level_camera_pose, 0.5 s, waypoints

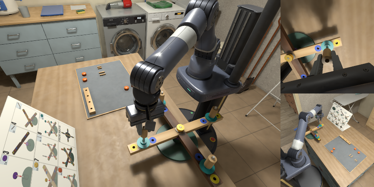R 22 459 317, 0 100 0, -92 0 -39, 25. Base. Camera 636, 1 67 74, 100 -2 0
R506615329500600500408500461025 B500500500

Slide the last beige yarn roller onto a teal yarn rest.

R506624329500600500408500461000
